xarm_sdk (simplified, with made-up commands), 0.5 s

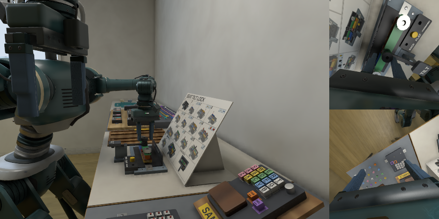R 333 -448 298, 0 0 -100, 0 100 0, 110. L 363 88 91, 0 0 -100, -87 -49 0, 41. Base. Camera 519 -736 332, -9 99 -15, 100 9 1
right.set_servo_cartesian([333.2, -447.7, 297.7, -180.0, 0.1, -180.0])
right.set_gripper_position(850)
left.set_servo_cartesian([362.7, 87.7, 90.5, 179.8, 0.0, -61.0])
left.set_gripper_position(314)
base.move(0.0, 0.0, 0.0)

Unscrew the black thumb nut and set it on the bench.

right.set_servo_cartesian([334.2, -447.7, 297.5, -180.0, 0.0, -180.0])
left.set_servo_cartesian([362.0, 75.4, 90.3, 179.8, -0.6, -67.6])
left.set_gripper_position(307)
base.move(0.2, 0.0, 0.0)
